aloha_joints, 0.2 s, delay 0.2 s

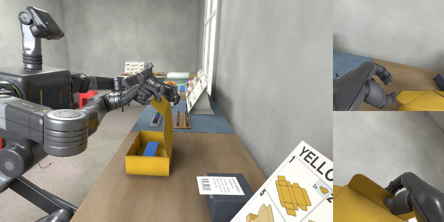R joints 91 20 -93 122 -21 -102 88, 539 -2 249, 91 1 -41, 41 0 91, 0, tips 15 41 123, 25 52 125, 6 53 125, -10 42 56, -22 41 51. L joints 76 64 -57 112 63 -50 88, 577 205 196, 27 -72 -64, -94 -35 0, 26, tips 15 -26 125, 24 -67 125, 6 -67 125, -10 -40 67, -21 -39 59. Torso joints 192. Base. Camera 644 -730 421, -9 96 -28, 100 10 0
[1.322, 1.111, -0.989, 1.961, 1.098, -0.875, 1.543, 0.27, 0.015, -0.026, 0.125, 0.024, -0.067, 0.125, 0.006, -0.067, 0.125, -0.010, -0.040, 0.067, -0.021, -0.039, 0.059, 1.590, 0.357, -1.617, 2.137, -0.373, -1.779, 1.542, 0.00, 0.015, 0.041, 0.123, 0.025, 0.052, 0.125, 0.006, 0.053, 0.125, -0.010, 0.042, 0.056, -0.022, 0.041, 0.051, 0.192, 0.000, 0.000, 0.000]

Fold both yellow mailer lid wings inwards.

[1.323, 1.110, -0.989, 1.961, 1.098, -0.876, 1.543, 0.27, 0.015, -0.026, 0.125, 0.024, -0.067, 0.126, 0.006, -0.067, 0.125, -0.010, -0.040, 0.067, -0.021, -0.039, 0.059, 1.400, 0.343, -1.789, 1.937, -0.971, -1.751, 1.676, 0.00, 0.020, 0.071, 0.107, 0.019, 0.032, 0.115, 0.005, 0.035, 0.115, -0.011, 0.043, 0.056, -0.022, 0.042, 0.051, 0.191, 0.000, 0.000, 0.000]
